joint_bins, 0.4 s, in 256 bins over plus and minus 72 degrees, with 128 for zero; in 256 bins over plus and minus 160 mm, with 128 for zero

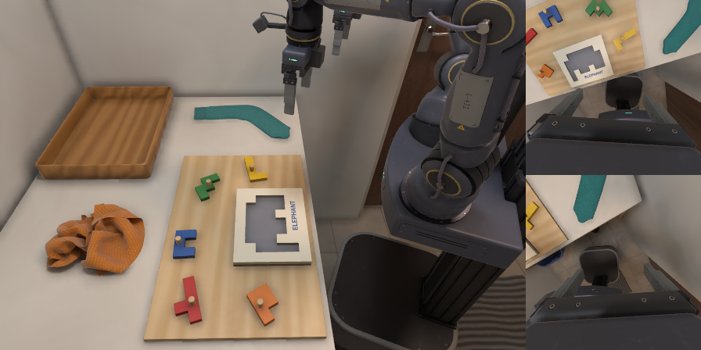R joints -4 8 11 100 -21 78 21, 395 -204 295, 0 0 -100, 0 -100 0, 110. L joints -23 12 -3 92 -18 83 23, 412 167 324, 0 0 -100, 0 -100 0, 110. Torso joints 518. Base. Camera 236 825 735, 26 -67 -70, -93 -37 0

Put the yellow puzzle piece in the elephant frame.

128 128 128 128 128 128 128 255 128 129 128 128 128 126 129 162 128 128 128 128
